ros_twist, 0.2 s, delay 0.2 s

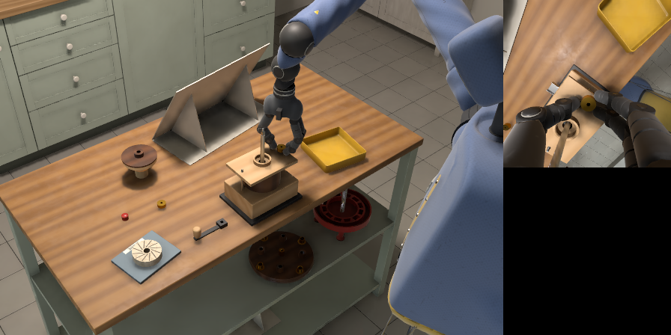R 620 -188 1020, 0 0 -100, -98 -19 0, 22, tips 0 -23 176, 15 21 178, -15 21 177. Camera 23 1093 2122, 36 -67 -64, -87 -49 1

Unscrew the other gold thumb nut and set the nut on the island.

twist: {linear: {x: 0.001, y: 0.000, z: -0.001}, angular: {x: 0.00, y: 0.00, z: -1.78}}
gripper: {position: 0.024}
thumb: {thumb_x: 0.000, thumb_y: -0.005, thumb_z: 0.000}
index: {index_x: 0.000, index_y: 0.000, index_z: 0.000}
middle: {middle_x: 0.000, middle_y: 0.000, middle_z: 0.000}
